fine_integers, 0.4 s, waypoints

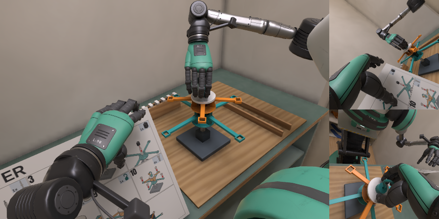R 487 -38 231, 0 1 -100, -78 62 1, 37, tips 15 21 124, 21 73 126, 4 73 126, -12 73 122, -28 75 109. L 406 251 266, 54 -39 -74, -34 70 -62, 96, tips 15 12 123, 21 -106 124, 4 -106 125, -13 -107 122, -28 -104 102. Base. Camera 75 360 565, 70 -43 -57, -57 -82 -9
48733,-3836,23139,-13601,28268,159,3691,1537,2084,12432,2058,7300,12551,370,7251,12554,-1236,7314,12173,-2805,7500,10943,40629,25109,26587,-7214,24786,-7833,9600,1513,1202,12308,2107,-10568,12422,401,-10621,12530,-1250,-10689,12155,-2808,-10441,10220,0,0,0

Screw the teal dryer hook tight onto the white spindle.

48696,-3985,23088,-13782,28306,59,3827,1528,2093,12432,2056,7296,12553,371,7262,12558,-1234,7380,12168,-2803,7516,10943,40568,25020,26706,-7204,24788,-7839,9600,1513,1199,12309,2107,-10566,12423,401,-10620,12530,-1250,-10690,12154,-2808,-10441,10220,29,9,-3
